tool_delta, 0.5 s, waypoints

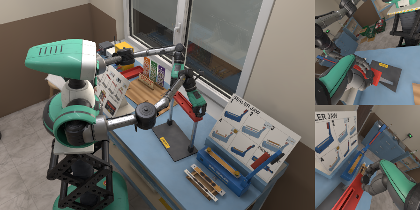R 256 992 1064, 1 100 -2, 63 -2 -78, 22, tips 14 26 125, 23 63 126, 6 63 125, -10 43 56, -22 42 51. L 139 992 1284, 2 100 -4, 16 4 99, 22, tips 15 -28 124, 24 -66 125, 6 -64 125, -10 -43 56, -22 -42 50. Base. Camera 1317, 3 66 75, 100 -4 0

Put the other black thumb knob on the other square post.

R501501501501501412508t499495500i500505500m500505500r500500500l501500501 L501501500496499412508t500505500i500495500m500495500r500500500l501501500 B500500500
